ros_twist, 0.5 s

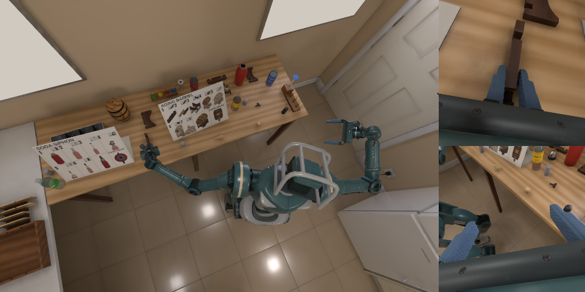R 358 -275 328, 17 82 -55, 99 -12 11, 110. L 269 774 25, 68 32 -66, 42 -91 -1, 19. Base. Camera -111 377 1380, 30 -5 -95, 7 -99 7

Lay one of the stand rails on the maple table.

right_twist: {linear: {x: 0.000, y: 0.000, z: 0.000}, angular: {x: 0.00, y: 0.00, z: 0.00}}
right_gripper: {position: 0.110}
left_twist: {linear: {x: -0.001, y: 0.001, z: 0.018}, angular: {x: 0.00, y: 0.00, z: 0.00}}
left_gripper: {position: 0.000}
cmd_vel: {linear: {x: 0.000, y: 0.000}, angular: {z: 0.000}}
